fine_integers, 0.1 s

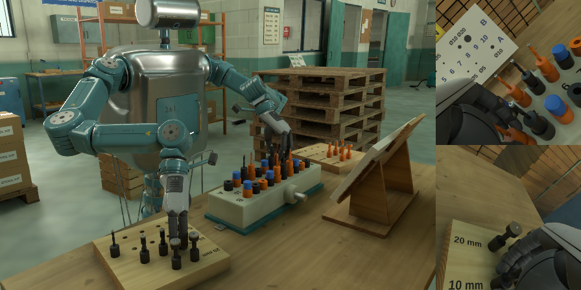R 587 -399 848, 0 -1 -100, 66 -75 0, 18, tips 15 30 124, 24 63 126, 7 63 125. L 541 41 914, 1 -1 -100, -100 3 -1, 10, tips 14 -33 124, 24 -58 125, 7 -59 124. Base. Camera 1075 -812 1238, -65 71 -28, 74 67 -2
58654,-39902,84797,29309,11156,-27,1782,1482,3008,12425,2416,6282,12555,659,6299,12520,54076,4148,91398,-21888,22531,-179,979,1424,-3346,12351,2383,-5771,12514,674,-5880,12403,0,0,0

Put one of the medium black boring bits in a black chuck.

58756,-39916,84730,29314,11155,-49,967,1582,3608,12325,2316,5881,12455,658,5999,12420,54104,4279,90387,-21917,22544,-65,0,1864,-5909,11319,2123,-4437,11895,573,-4665,11806,12,1,2
